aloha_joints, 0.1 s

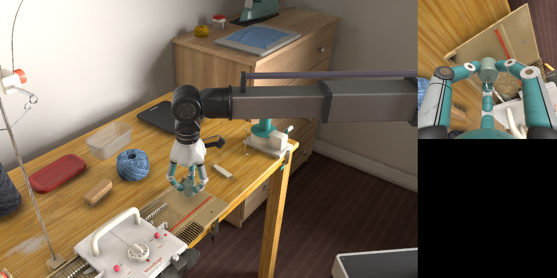R joints 3 196 192 0 -90 -78, 877 -48 841, 0 0 -100, 26 97 0, 28, tips 0 -20 146, 19 12 146, -20 12 146. Torso joints 608. Camera 900 725 1504, -8 -83 -56, -100 10 0
[0.059, 0.196, 0.192, 0.002, -1.571, -1.370, 0.20, 0.000, -0.020, 0.146, 0.019, 0.012, 0.146, -0.020, 0.012, 0.146, 0.608]

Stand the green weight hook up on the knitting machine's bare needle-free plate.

[0.059, 0.196, 0.192, 0.002, -1.571, -1.371, 0.10, 0.000, 0.001, 0.135, -0.006, -0.004, 0.130, 0.006, -0.003, 0.131, 0.586]
